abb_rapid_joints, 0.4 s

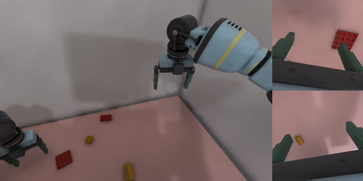R joints 113 23 -78 72 -92 102 -132, 588 -153 315, 0 0 -100, 0 -100 0, 110. L joints 105 69 -107 105 81 -68 65, 434 405 90, 0 0 -100, 46 -89 0, 90. Torso joints 449. Base. Camera 174 -3 633, 77 -3 -63, -3 -100 0
T_ROB_R: MoveAbsJ [113.0,23.5,-78.2,71.9,-92.5,102.4,-131.6], vmax, fine, tool0;
T_ROB_R: g_MoveTo 110.0;
T_ROB_L: MoveAbsJ [104.7,69.4,-107.4,104.5,81.4,-67.6,64.7], vmax, fine, tool0;
T_ROB_L: g_MoveTo 90.1;
Set_torso [448.6];
Set_base [0.0,0.0,0.0];

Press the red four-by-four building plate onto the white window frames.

T_ROB_L: MoveAbsJ [101.4,56.5,-108.9,101.5,77.9,-64.5,79.2], vmax, fine, tool0;
